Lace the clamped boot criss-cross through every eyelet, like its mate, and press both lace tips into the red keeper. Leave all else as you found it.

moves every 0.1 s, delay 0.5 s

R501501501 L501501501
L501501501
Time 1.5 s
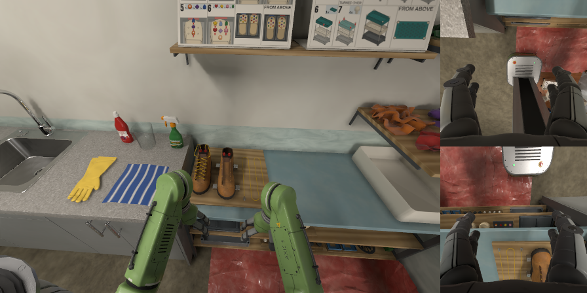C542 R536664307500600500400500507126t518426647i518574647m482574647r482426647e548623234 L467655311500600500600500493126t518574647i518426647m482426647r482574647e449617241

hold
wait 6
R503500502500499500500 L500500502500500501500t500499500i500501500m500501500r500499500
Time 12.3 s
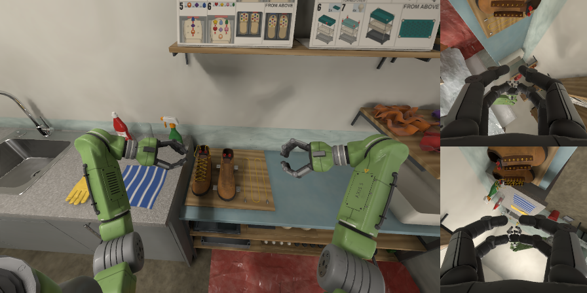C542 R550605346422550538496556417016t518484631i518516631m482516631r482484631e566613266 L462607353585545527504444583014t518515647i518485647m482485647r482515647e433626280

B510505500
B509505500
B510504500
B510504501
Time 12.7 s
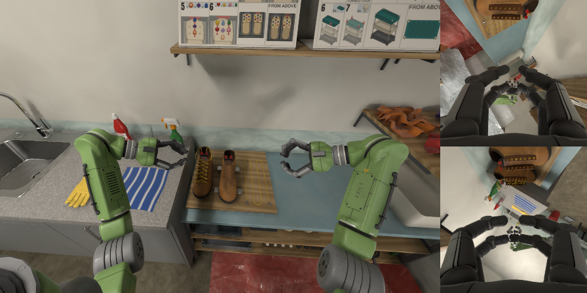C542 R550605346422550538496556417016t518484631i518516631m482516631r482484631e567613267 L462607353585545527504444583014t518515647i518485647m482485647r482515647e433626280

B509504501
B508504500
B508504500
B507503500
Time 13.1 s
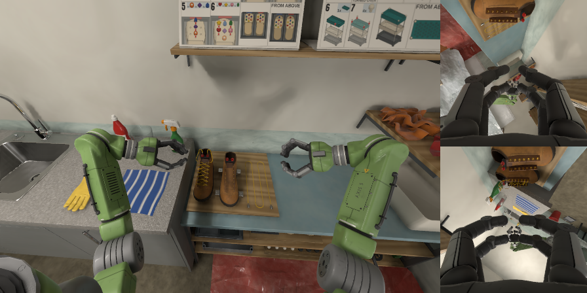C542 R550605346422550538496556417016t518484631i518516631m482516631r482484631e567613266 L463607352585545527504444583014t518515647i518485647m482485647r482515647e433626280

B506503500
B505503500
B505502500
B504501500
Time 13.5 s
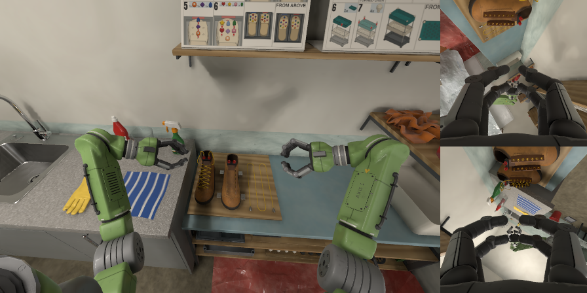C542 R551605346422550538496556417016t518484631i518516631m482516631r482484631e567613266 L463607352585545527504444583014t518515647i518485647m482485647r482515647e433626279

hold
B501501500
hold
hold
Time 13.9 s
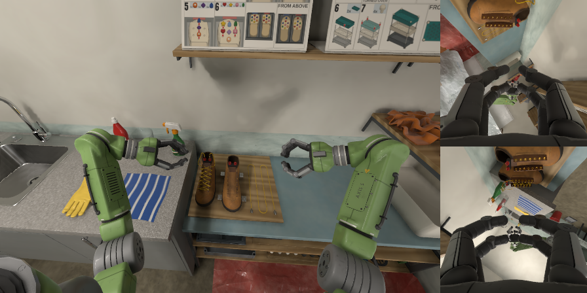C542 R551605346422550538496556417016t518484631i518516631m482516631r482484631e567613266 L463607352585545527504444583014t518515647i518485647m482485647r482515647e434626279

hold
hold
hold
hold
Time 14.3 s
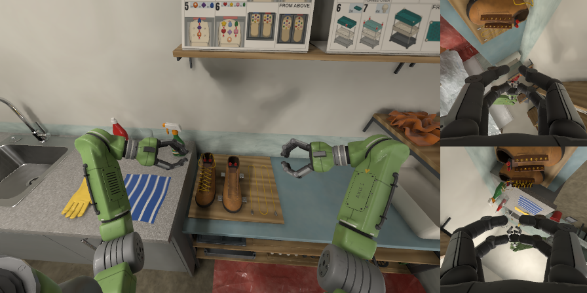C542 R551605346422550538496556417016t518484631i518516631m482516631r482484631e567613265 L463607352585545527504444583014t518515647i518485647m482485647r482515647e433626279

hold
hold
hold
hold
hold
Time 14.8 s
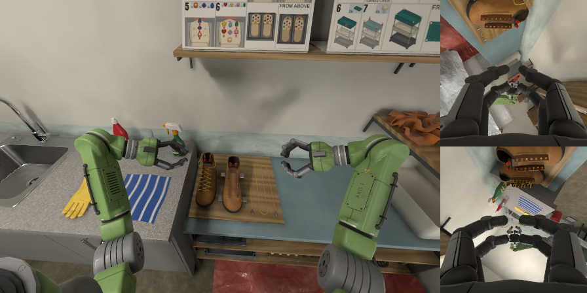C542 R551605346422550538496556417016t518484631i518516631m482516631r482484631e567613266 L463607352585545527504444583014t518515647i518485647m482485647r482515647e434626279

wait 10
R501502499 L501501499
R501507499e498507500 L501506499e498506500
R502514498e498515500 L502514499e498514500
R502521499e498521500 L502522499e498520500
R501526499e497524499 L501526499e498523498
R501526499e497524499 L501526499e498523499
R502524499e498523500 L501523498e498523500
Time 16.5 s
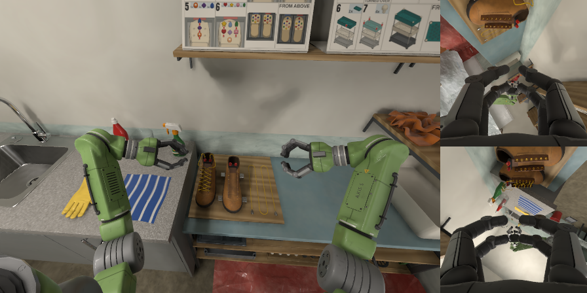C542 R551605346422550538496556417016t518484631i518516631m482516631r482484631e567614266 L463607352585545527504444583014t518515647i518485647m482485647r482515647e434626279

R502522499e498523501 L502522498e498522500
R501522498e498523500 L502522499e498522500
R501522498e498523500 L501522499e498522501
R501522499e498523500 L501522499e497522501
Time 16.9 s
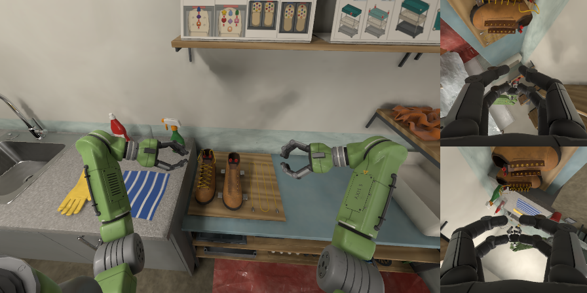C542 R551606346422550538496556417016t518484631i518516631m482516631r482484631e567613265 L463608352585545527504444583014t518515647i518485647m482485647r482515647e434625278

R501521499e498522501 L501521499e497521501
R502516499e499519502 L501515499e497518503
R502508499 L501508499
hold
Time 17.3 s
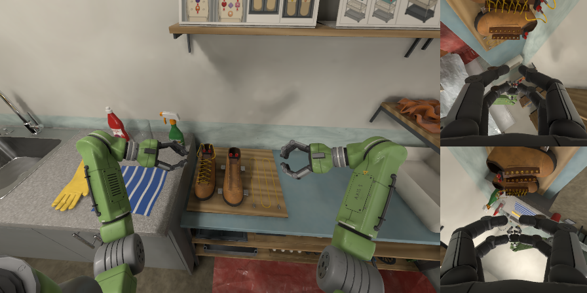C542 R551606346422550538496556417016t518484631i518516631m482516631r482484631e566613265 L463608352585545527504444583014t518515647i518485647m482485647r482515647e434625279

hold
hold
hold
R499507500496506500500 L503509495
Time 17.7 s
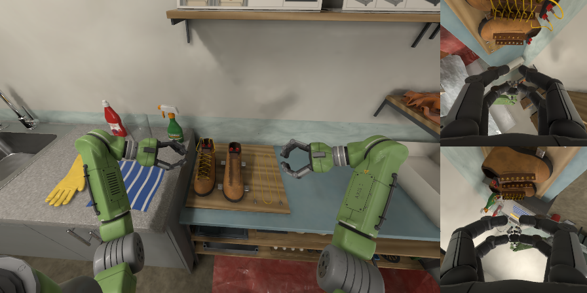C542 R551605346422550538495556417016t518484631i518516631m482516631r482484631e567613266 L463607352585545527504444583014t518515647i518485647m482485647r482515647e433626279

R498513500492512499500 L506518492
R497516500490515498500 L507524489
R497515500490516498500 L507526488500499500500
R497516500489516499500 L507527488
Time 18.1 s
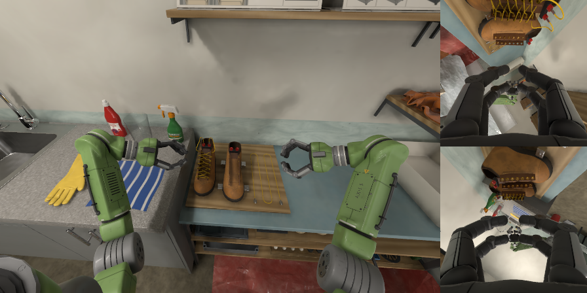C542 R551605346422550538496556417016t518484631i518516631m482516631r482484631e567614266 L463607352585545527504444583014t518515647i518485647m482485647r482515647e433626279

R497516501489515499500 L507528488
R497516501490515498500 L507528488
R497516501490515498500 L507527488
R497516500490515498500 L507525489500499501500
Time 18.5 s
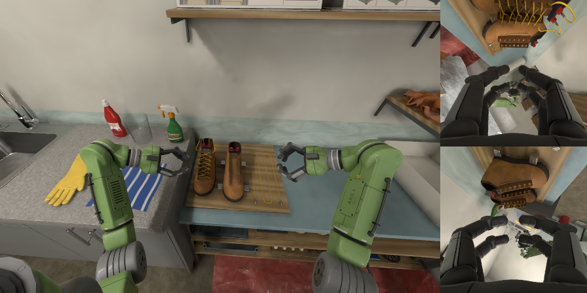C542 R549611347431557545479544413016t518484631i518516631m482516631r482484631e563618262 L465616349585545527503444583014t518515647i518485647m482485647r482515647e436632273

R497515501490515499500 L506521490
R497515501490515499500 L504512494
R496516501489515498500 L502504498
R496516502489516498500
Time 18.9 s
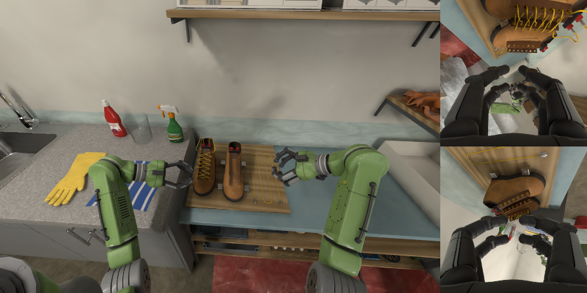C542 R548618348444566550460531414016t518484631i518516631m482516631r482484631e558620258 L467628344585545528503444583014t518515647i518485647m482485647r482515647e440637264

R497516502490516498500
R497516501490515498500
R497515501490515498500
R497515501490515499500
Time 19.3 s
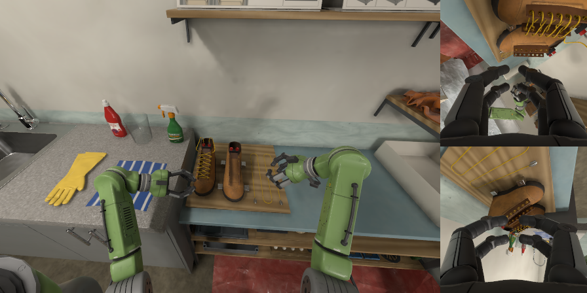C542 R546625349456575550442519421016t518484631i518516631m482516631r482484631e555621257 L468633342584546529502444583014t518515647i518485647m482485647r482515647e442640260

R497516501490515499500
R496516502489515498500
R496516502489515498500
R497515502490515498500
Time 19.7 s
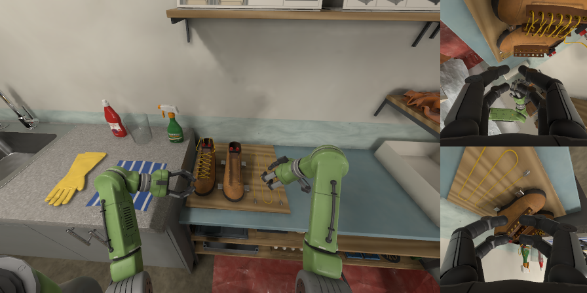C542 R545632350470583546425509434016t518484631i518516631m482516631r482484631e552621257 L468633342584546528502444583014t518515647i518485647m482485647r482515647e442640260

R497516502490515499500
R497516502490516499500
R497516502490515498500
R497516502490515498500
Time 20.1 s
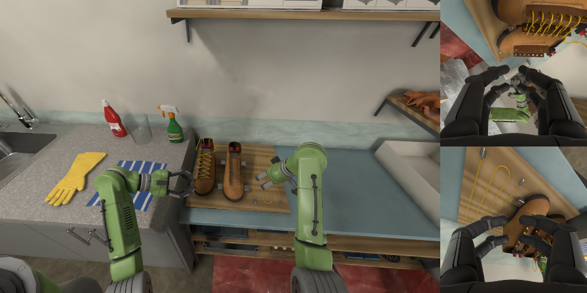C542 R543639351481591538412502452016t518484631i518516631m482516631r482484631e550619259 L468633342584546528502444583014t518515647i518485647m482485647r482515647e442640260

R497518502490515498500
R497520501490515499500
R498523501490515499500
R499528501490515499500
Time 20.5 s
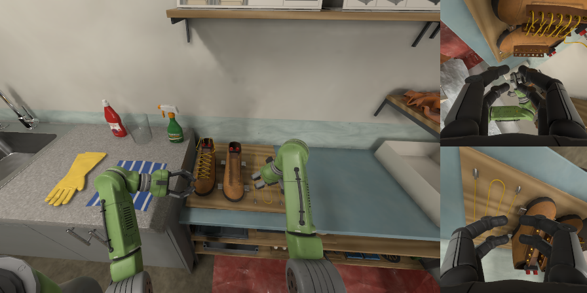C542 R542646352491596527404498473016t518484631i518516631m482516631r482484631e548617264 L468633342584546529502444583014t518515647i518485647m482485647r482515647e442640260

R500531501491514499500
R500529500493511499500
R501525500494509499500
R501515499
